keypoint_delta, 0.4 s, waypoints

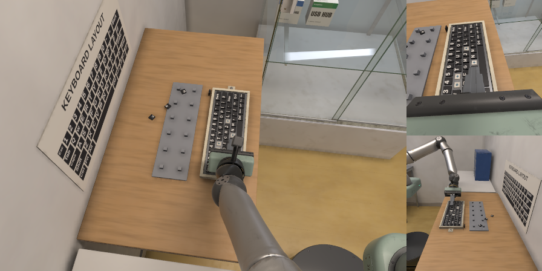R 76 766 406, 11 55 83, 99 0 -13, 0. Base. Camera 1652, -1 87 49, 100 1 0

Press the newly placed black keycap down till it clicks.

R499508499501499501501500501 B500500500
